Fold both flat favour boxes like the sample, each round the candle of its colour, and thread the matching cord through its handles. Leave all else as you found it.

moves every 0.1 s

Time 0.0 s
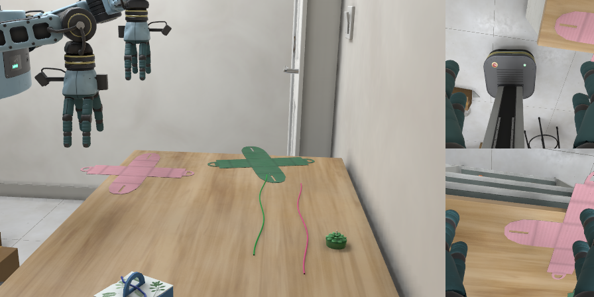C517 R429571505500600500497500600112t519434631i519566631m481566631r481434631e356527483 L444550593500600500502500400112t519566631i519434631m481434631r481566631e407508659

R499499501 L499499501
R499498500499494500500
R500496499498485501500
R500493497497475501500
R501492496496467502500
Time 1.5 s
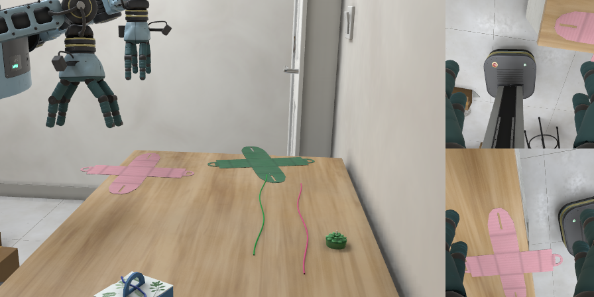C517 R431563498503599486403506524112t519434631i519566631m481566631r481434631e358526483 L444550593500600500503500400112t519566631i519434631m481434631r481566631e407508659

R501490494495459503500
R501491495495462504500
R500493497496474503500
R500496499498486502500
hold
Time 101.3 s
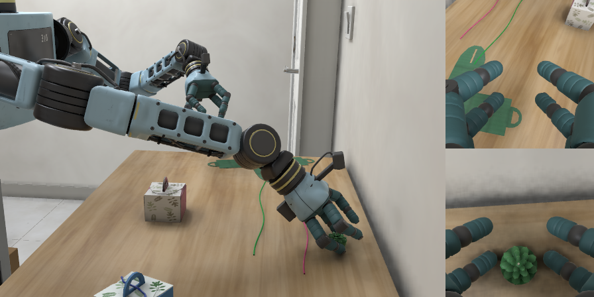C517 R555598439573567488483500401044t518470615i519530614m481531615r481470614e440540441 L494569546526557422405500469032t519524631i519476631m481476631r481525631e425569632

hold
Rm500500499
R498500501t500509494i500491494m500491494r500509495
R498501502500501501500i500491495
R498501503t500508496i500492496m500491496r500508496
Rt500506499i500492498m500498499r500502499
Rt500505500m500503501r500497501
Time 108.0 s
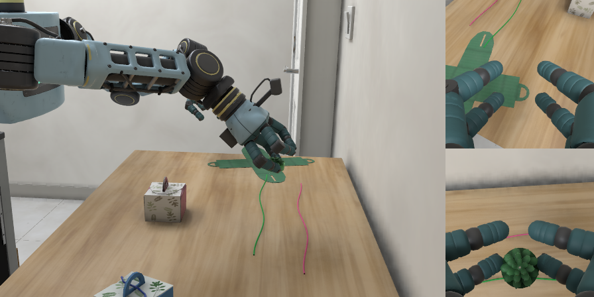C517 R531572457573567487483500401014t519484607i519515607m481523609r481477609e422524430 L494569560526557422405500469032t519524631i519476631m481476631r481525631e425569645

B499505500
B499504500
hold
hold
B500501500
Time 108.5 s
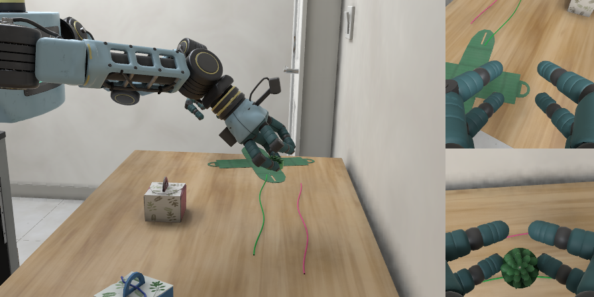C517 R531571458573567487483500401014t519484607i519515607m481523609r481477609e422524431 L494569561526557422405500469032t519524631i519476631m481476631r481525631e425569647

B500502500
B500504500
B499505500
B499507500
B499508500
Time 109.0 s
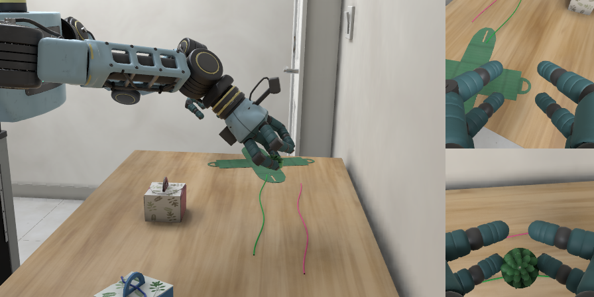C517 R530571461573567487483500401014t519484607i519515607m481523609r481477609e422524434 L494569563526557422405500469032t519524631i519476631m481476631r481525631e425569649

B499509500
B498510500
B498510500
B498510500
B499510500
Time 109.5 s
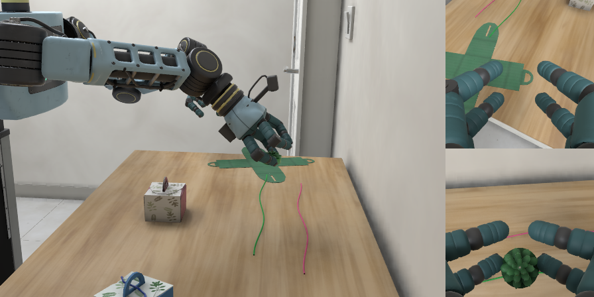C517 R530571466573567487483500401014t519484607i519515607m481523609r481477609e422524439 L494569569526557422405500469032t519524631i519476631m481476631r481525631e424569654

B499511500
B499510500
B498509500
B499508500
B499507500
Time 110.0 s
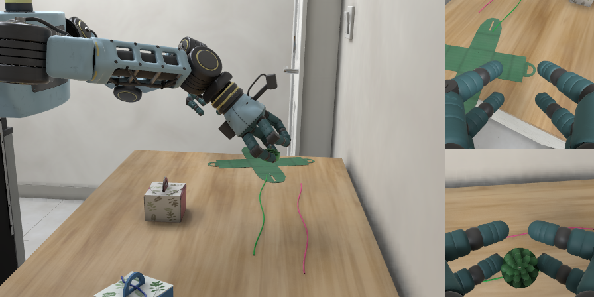C517 R530571471573567487483500401014t519484607i519515607m481523609r481477609e422524444 L494569574526557422405500469032t519524631i519476631m481476631r481525631e424569659

B499506500
B499505500
B500504500
hold
B500501500
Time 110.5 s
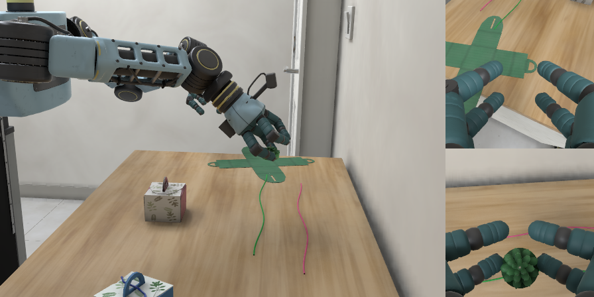C517 R530571473573567487483500401014t519484607i519515607m481523609r481477609e422524446 L494569576526557422405500469032t519524631i519476631m481476631r481525631e424569662

B499503500
B499506500
B499508500
B499508500
B499508500
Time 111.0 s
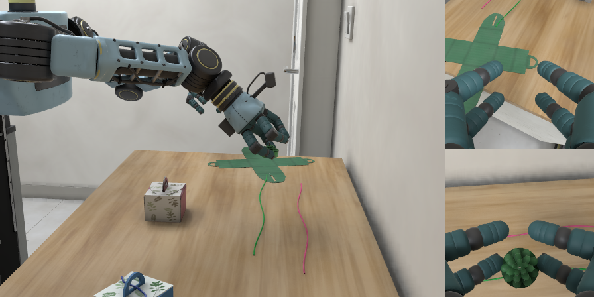C517 R530571476573567487483500401014t519484607i519515607m481523609r481477609e422524449 L494569579526557422405500469032t519524631i519476631m481476631r481525631e424569665

B499505500
hold
hold
hold
hold
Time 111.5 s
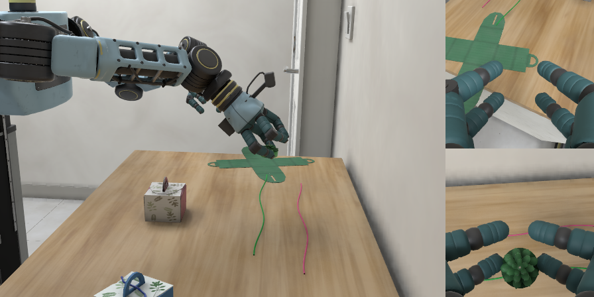C517 R530572477573567487483500401014t519484607i519515607m481523609r481477609e422524450 L493569580526557422405500469032t519524631i519476631m481476631r481525631e424569666

hold
hold
hold
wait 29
R490499508500495500500 L504502497498499499500
R481499516500489500500 L510504494496499498500
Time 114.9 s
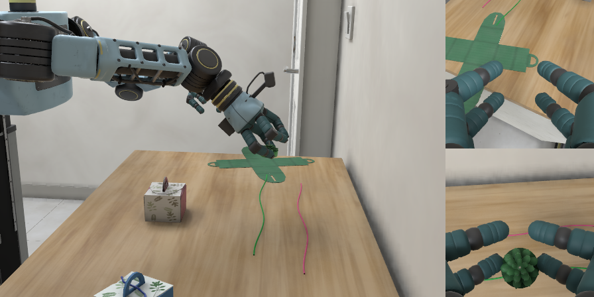C517 R530572478573567488484500401014t519484607i519515607m481523609r481477609e421524450 L494569580526557422405500468032t519524631i519476631m481476631r481525631e424570666

R471499524500482500500 L517507491494498497500
R465500529500478500500 L520508489492498497500
R462500532500476500500 L523509489491497497500
R461500534501476500500 L524510489491497496500
R461500535501476500500 L524510488492496496500
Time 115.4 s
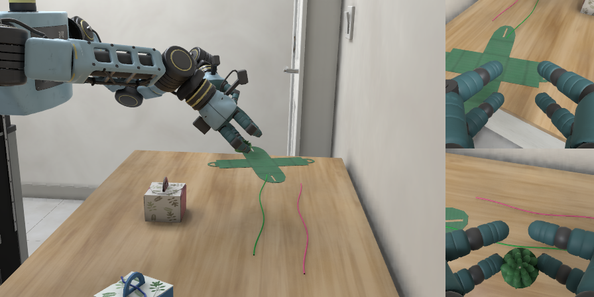C517 R516572489574567509512499401014t519484607i519515607m481523609r481477609e412525444 L503573575530547417406500466032t519524631i519476631m481476631r481525631e426574660

R461500535501475500500 L523510488492496496500
R461500535500475500500 L523510488491496496500
R461500534500475501500 L523510488491497496500
R462499534500475501500e486498494 L524510488491497496500
R462499535501475501500e488498495 L524510488491497496500
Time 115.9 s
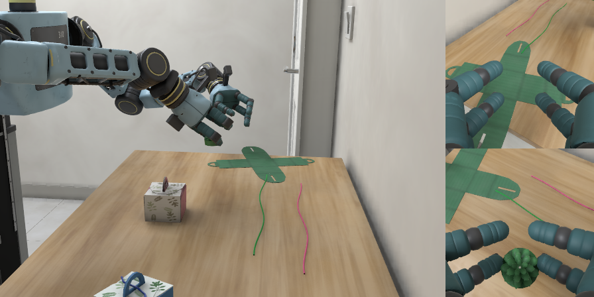C517 R501572504566567533545499411014t519484607i519515607m481523609r481477609e404526440 L513577570536535413408500462032t519524631i519476631m481476631r481525631e428579652

R462499535501475500500e491498497 L524510488491496496500
R462500534501475500500 L523509488492496496500
R466500531500478500500 L520508490493497497500
R472500526500481500500 L516506492494497498500
R481500517 L510504495496498498500
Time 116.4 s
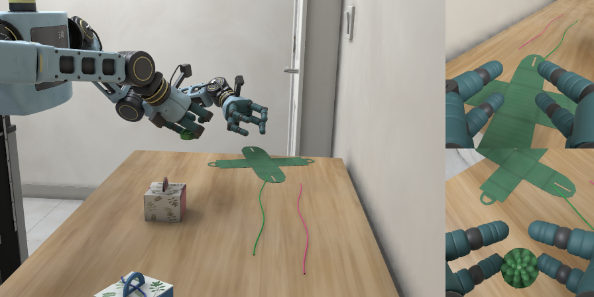C517 R486572517553567552571499430014t519484607i519515607m481523609r481477609e400525438 L522580565541523412409500458032t519524631i519476631m481476631r481525631e430582643

hold
hold
hold
hold
R499499501500499500500
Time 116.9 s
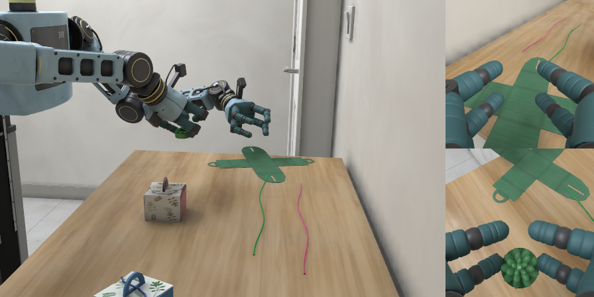C517 R484572520550567555575500433014t519484607i519515607m481523609r481477609e400526438 L524581564542521412410500457032t519524631i519476631m481476631r481525631e430582642

hold
hold
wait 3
R500500501
hold
R500501501
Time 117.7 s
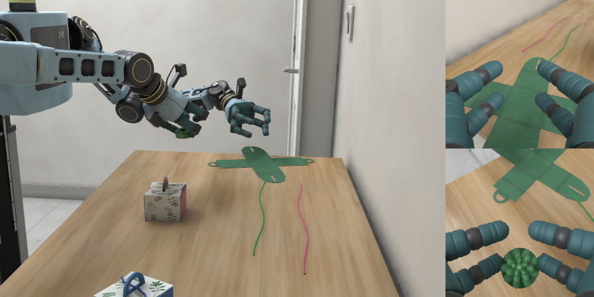C517 R484572520549567556575500434014t519484607i519515607m481523609r481477609e400526438 L524581565542521412410500457032t519524631i519476631m481476631r481525631e430582642

R500500501
hold
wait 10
L500507498
L501514496
L502523494499500501500
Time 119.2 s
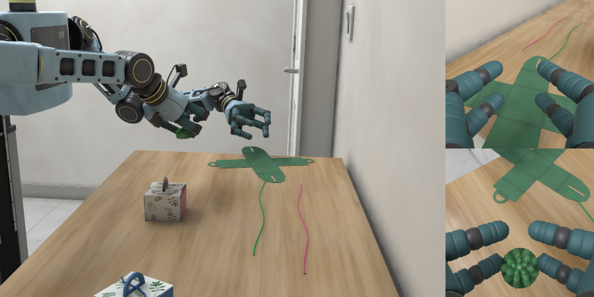C517 R484572520549567556575500434014t519484607i519515607m481523609r481477609e401526438 L524583564542521412410500457032t519524631i519476631m481476631r481525631e430582641

L502527494
L502527495
L501524496500501500500
L500518498
L500513498
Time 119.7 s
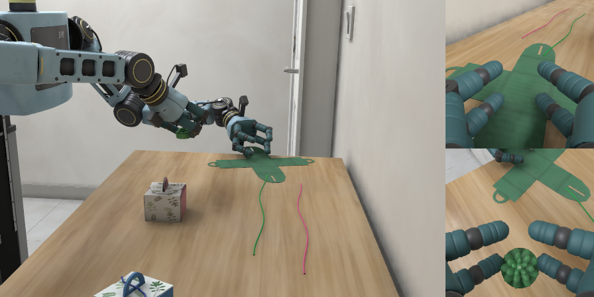C517 R484572520549567556575500434014t519484607i519515607m481523609r481477609e401526438 L525593562541520411409499458032t519524631i519476631m481476631r481525631e430584636

L499507499
L499503500
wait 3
Lm500501500r500499500
hold
Lr500499501
L499501501
hold
hold
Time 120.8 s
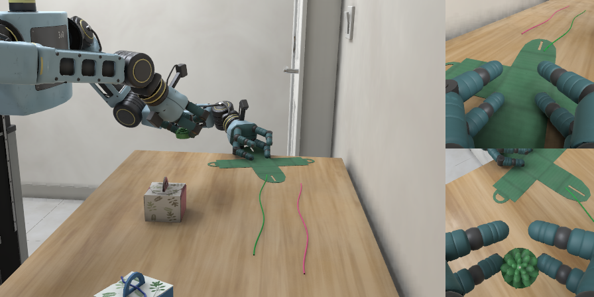C517 R484572520549567556575500434014t519484607i519515607m481523609r481477609e401526438 L525595562541521411409499458032t519524631i519476631m481476631r481524632e430584636

hold
L499502500
Lr500499499
hold
Le503496506
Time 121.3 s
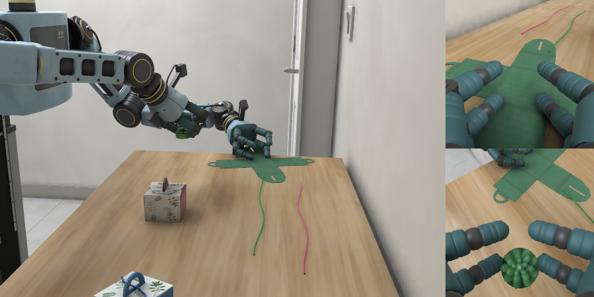C517 R484572520549567556575500434014t519484607i519515607m481523609r481477609e401526438 L525595561541520411409500458032t519524631i519476631m481476631r481524631e430584636

Le507490515
Le510485522
Lm500502500e512482524
Le511483520
L500502501
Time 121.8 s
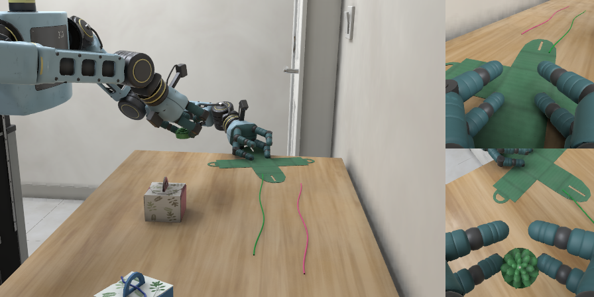C517 R484572520549567556575500434014t519484607i519515607m481523609r481477609e401526438 L525595561541520411409500458032t519524631i519476631m481476631r481524631e433579643

hold
hold
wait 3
Lr500499500
hold
L492502500
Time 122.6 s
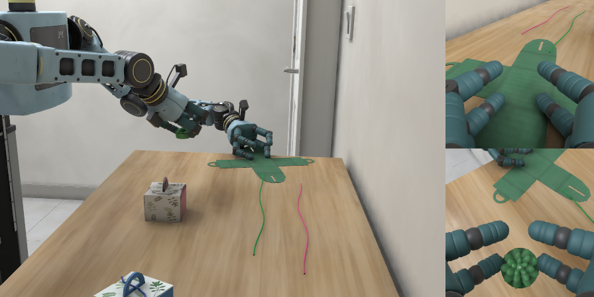C517 R484572520549567556575500434014t519484607i519515607m481523609r481477609e401526438 L525595561541520411409500458032t519524631i519476631m481476631r481524631e434578645

L483502500500502500500
L472502500500503500500m500501500
L463502500500505500500
L459502499500506501500
L457502498501507501500m500503499r500501501
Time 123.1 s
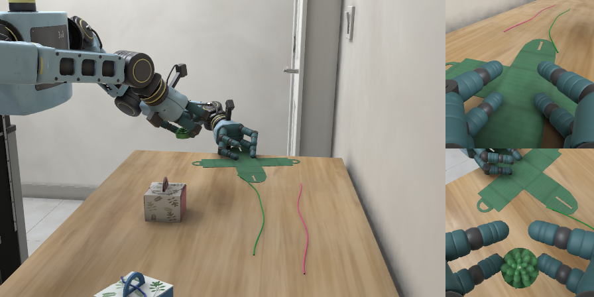C517 R484572520549567556575500434014t519484607i519515607m481523609r481477609e401526438 L514595561537520409407500462032t519524631i519476631m481474632r481523631e429579651

L457502498501507501500r500502501
L456502498500507500500m500504499
L456502498500507500500
L456502498500507500500m500504499r500503500
L456502498500507501500m500504499
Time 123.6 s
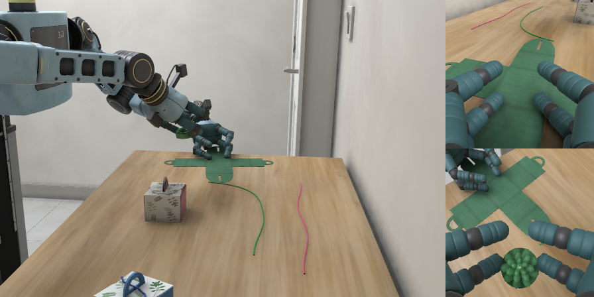C517 R484572520549567556575500434014t519484607i519515607m481523609r481477609e401526438 L498595561530520407405500469032t519524631i519476631m481475631r481522631e421579658

L456502498500507501500m500504499r500504500
L456502498500507501500
L457502498500507500500r500504501
L461502498500507500500r500504501
L468502498500506500500
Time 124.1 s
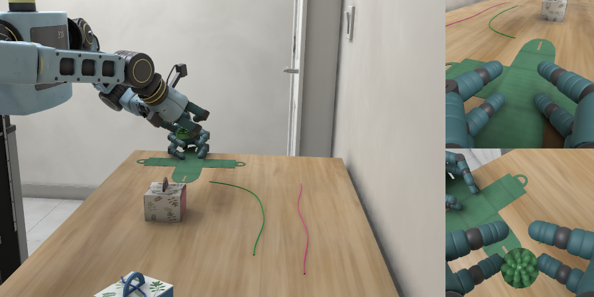C517 R484572520549567556575500434014t519484607i519515607m481523609r481477609e401526438 L480595560521520404402500478032t519524631i519476631m481476631r481523631e413578664

L478502499r500505501
L487502500
hold
Lm500502500
Lr500505501
hold
Lr500506501
hold
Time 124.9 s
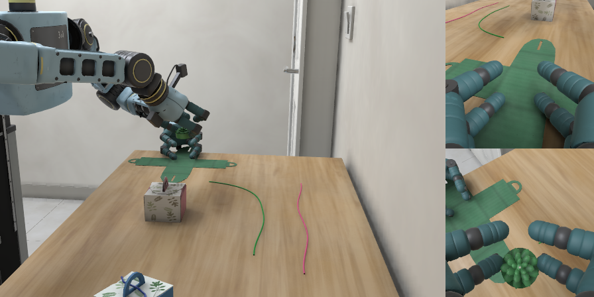C517 R484572520549567556575500434014t519484607i519515607m481523609r481477609e401526438 L476595560519520404402500481032t519524631i519476631m481477631r481523631e411577666

hold
Lm500501500
Lr500506501
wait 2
L499493510501499501500r500507501
L501486521501498501500
L503487532501497501500
L504494535500496500500m500499500r500498500
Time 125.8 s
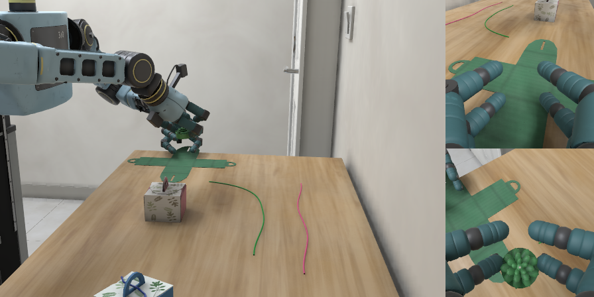C517 R484572520549567556575500434014t519484607i519515607m481523609r481477609e401526438 L477592567521522405402499478032t519524631i519476631m481477631r481529632e409573670

L503504528r500495499
L501511518e485507498
L500510508500499500500m500499500e489510494
hold
hold
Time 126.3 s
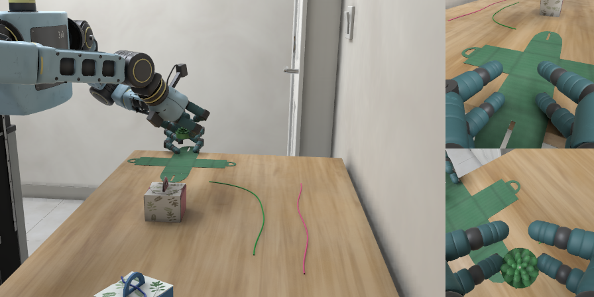C517 R484572520549567556575500434014t519484607i519515607m481523609r481477609e401526438 L478595573523521405403499476032t519524631i519476631m481476631r481525631e404574671

hold
Lr500499500
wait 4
L500501501
L500502501
Lr500499500
Lm500499500
hold
hold
L499502500r500498500
hold
hold
hold
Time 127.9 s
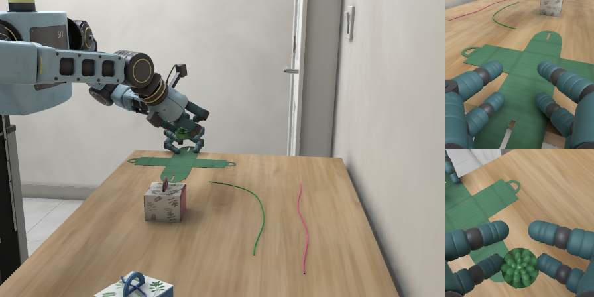C517 R484572520549567556575500434014t519484607i519515607m481523609r481477609e401526439 L478595573523521405403500476032t519524631i519476631m481476631r481524631e404575671

Lm500499501
R498502507500498500500
R495507519500494500500
R492513534500490501500
R490518547500486501500
R489521554500483500500
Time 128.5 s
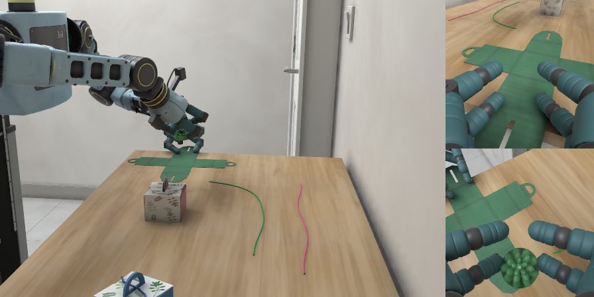C517 R482576529543567560581500441014t519484607i519515607m481523609r481477609e407526441 L477595573524521405403500476032t519524631i519476631m481476631r481524631e404575671

R488522557500482500500e541504524
R488520554501483500500
R489517547501485500500
R492513534500489500500
R495507519 L499501500m500498500
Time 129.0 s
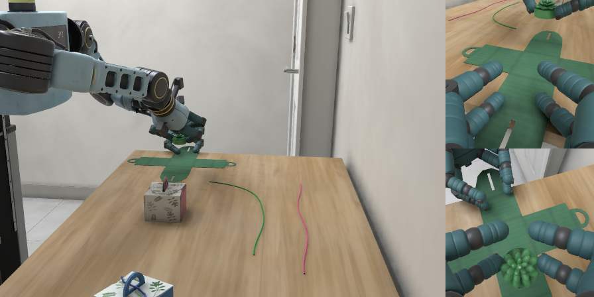C517 R478584550529567568592500461014t519484607i519515607m481523609r481477609e421529450 L478595573523521405403500476032t519524631i519476631m481476631r481524631e404575671

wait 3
R499500500
L500502500
hold
R499500501
R500508506
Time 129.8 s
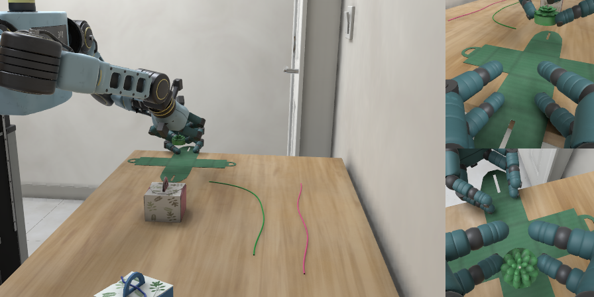C517 R477584552527567569593500463014t519484607i519515607m481523609r481477609e423529451 L477595573523521405403500476032t519524631i519476631m481476631r481524631e404575671

R500518513501499500500
R500527516
R499530516
R500527512
R499522508
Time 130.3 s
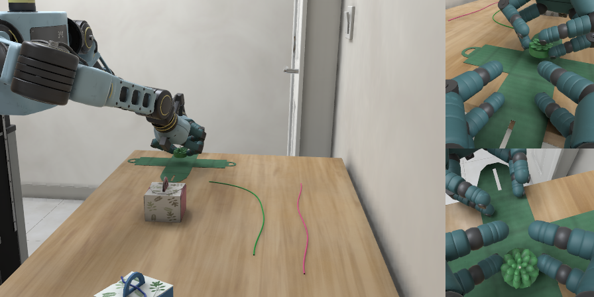C517 R477595558526567570593501464014t519484607i519515607m481523609r481477609e427533456 L478595573523521405403500476032t519524631i519476631m481476631r481524631e404575671

R499514505 Lr500499499
R499507502
hold
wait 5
R501500499 Lr500499500
hold
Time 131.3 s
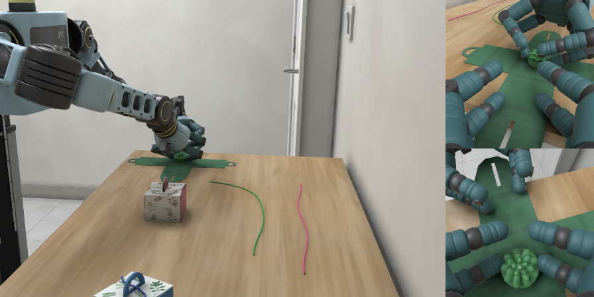C517 R477598558527567570593500464014t519484607i519515607m481523609r481477609e428535457 L478595573523521405403500476032t519524631i519476631m481476631r481524631e404575671

hold
hold
R499499500 Lr500498501
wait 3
Re502496502
R500499500t500496503i500505503m500498500r500502500 Lr500499499
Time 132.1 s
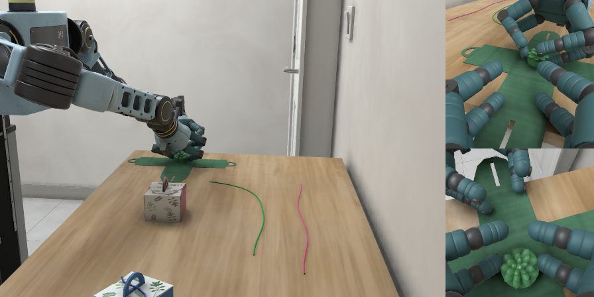C517 R478598558527567570593500464014t519484607i519515607m481523609r481477609e428535457 L478595573523521405403500476032t519524631i519476631m481476631r481524632e404575671

Rt500489506i500512506m500504504r500496504
R499498500t500485508i500516508m500509506r500491506
R499498500i500513506m500509505r500491505
R499496500m500506503
R499489500r500497501
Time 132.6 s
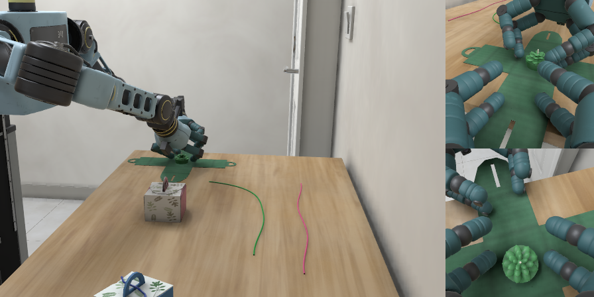C517 R478597558527567570593500464044t519469616i519529615m481531615r481469615e429534457 L478595573523521405403500476032t519524631i519476631m481476631r481524631e404575671

R499483500t500499500 Lm500498501
R499484500
hold
hold
R500499500
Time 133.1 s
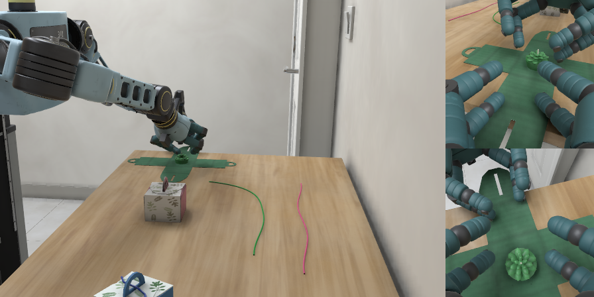C517 R478592558527567570593500464047t519468616i519531616m481532616r481468616e428532456 L478595573523521405403500476032t519524631i519476631m481476631r481524631e404575671

hold
hold
R491501500497507505500t500505496i500496496m500495496r500505496
R482501500493515510500
R473502500490524516500t500504496i500496496
R469502500488529519500t500503497i500497497m500497497r500503497
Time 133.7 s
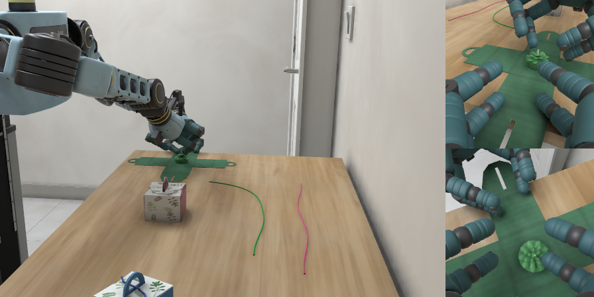C517 R474593558528572564589505455040t519472612i519528612m481528612r481472612e429530457 L478595573523521405403500476032t519524631i519476631m481476631r481524631e404574671

R467501499487532521500t500501500i500499500m500499500r500501500
R466502499486533521500t500505498i500492497m500492497r500508497
R465502499485534522500t500501499i500499499m500499499r500501499 Lm500497500
R465503499485533522500t500504498i500494497m500494497r500506497
R464503499485533523500t500498500i500503500m500502500r500498500
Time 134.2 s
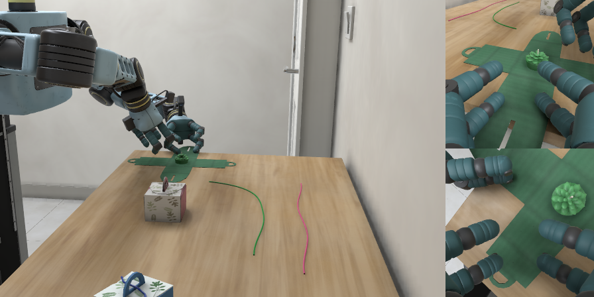C517 R459594557526591533552515416030t519476609i519523609m481523610r481477610e435528465 L478595573523521405403500476032t519524631i519476631m481476631r481524631e404575671

R464503499486533523500e518494533
R464503500486533523500
R465504500486532522500m500502500r500498500
R470507500487529520500
R475512499489523517500
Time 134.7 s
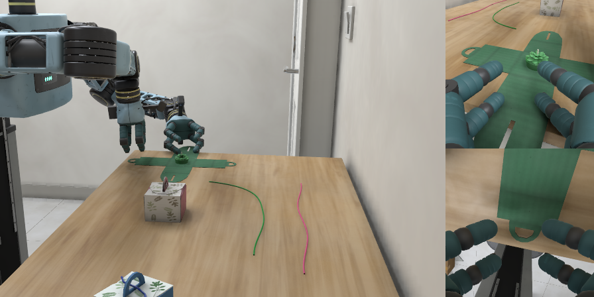C517 R446596556507599509510508401035t519475610i519525610m481525610r481475610e442527478 L478595573523521405403500476032t519524631i519476631m481476631r481524631e404575671

R484517499493515511500
R490519499496508507500
R495517499499504503500 L499501500
R498513500
R499508500
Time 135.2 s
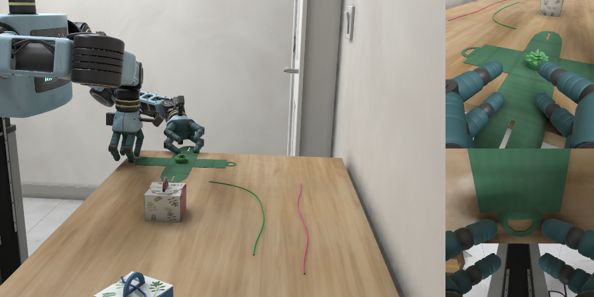C517 R440602556495600500491500400035t519475610i519525610m481525610r481475610e443531481 L478595573523521405403500476032t519524631i519476631m481476631r481524631e404575671

L500502500m500498501e499497497
Lr500499500
hold
L499502500
L499503500
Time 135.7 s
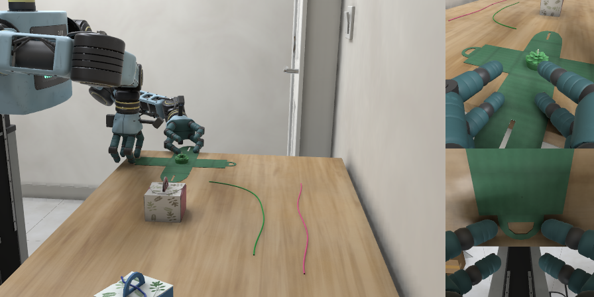C517 R440604556495600500491500400034t519475609i519525609m481525610r481475610e443531482 L478595573523521405403500476032t519524631i519476631m481476631r481524631e404574670

hold
L500502500
Rt500510500i500490500m500490500r500510500 Lm500498500
R500502499t500504499i500494498m500494498r500506498
Rt500508496i500488494m500489494r500511494
R500503499t500509493i500485490m500486490r500514490
Ri500486491m500489492r500511492
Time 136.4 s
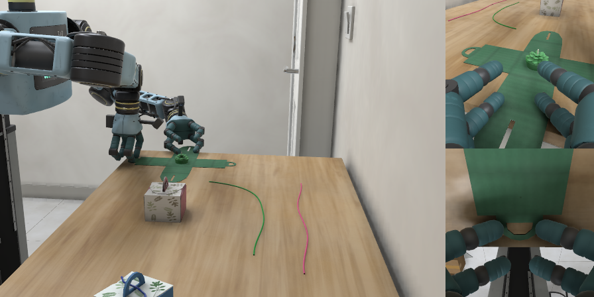C517 R440604556495600500491500400024t519480608i519520608m481514605r481486605e443531482 L478595573523521405403500476032t519524631i519476631m481476631r481524631e404575670

Rt500510495i500485492m500493497r500507497
Rm500499501r500501501
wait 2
R500498500500500499500
R500493500
R501487500500500504500
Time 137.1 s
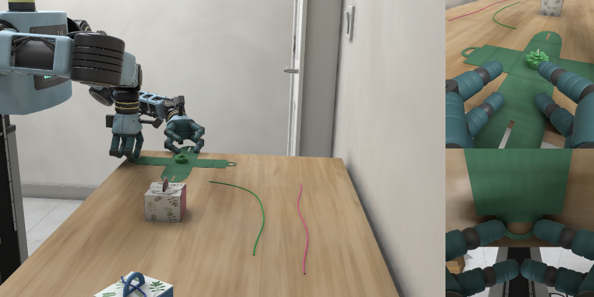C517 R441603556496600500491500400022t519481608i519519609m481508603r481492603e443531482 L478595573523521405403500476032t519524631i519476631m481475631r481524631e404575670

R502481499501500509500t500511494i500484491m500498500r500502500
R504479499502500515500
R506479499502500519500
R507479499502500522500 Lm500499500
R508479499502500522500 L499501500
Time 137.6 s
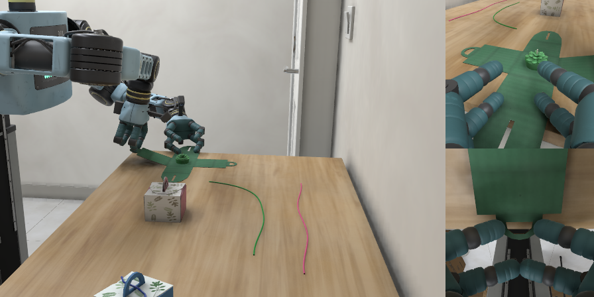C517 R442595556476597502491499400022t519481609i519519609m481507603r481493603e443531481 L478595573524521405403500476032t519524631i519476631m481475631r481523631e404574670

R512478499503500521500t500511494i500485491 Lr500501500
R515478498502500519500 L499502500m500500501
R518478498502500517500i500486492m500500501r500500501
R521479498502500516500t500510494
R531481497502501514500t500510495i500487493m500501501r500499501 Lm500501500
